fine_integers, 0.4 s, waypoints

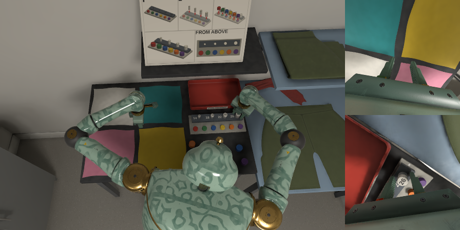R 646 -136 43, 1 0 -100, -45 -89 0, 39. L 439 356 97, 0 0 -100, -95 -31 0, 43. Base. Camera -35 61 1197, 45 12 -89, 26 -96 0
64563,-13578,4296,-30552,7256,-233,3927,43857,35590,9660,-25426,18442,11,4277,0,0,0

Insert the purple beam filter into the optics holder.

64563,-13578,5896,-30514,7333,-88,3984,43903,35567,9638,-25494,18376,-35,4277,30,-26,0
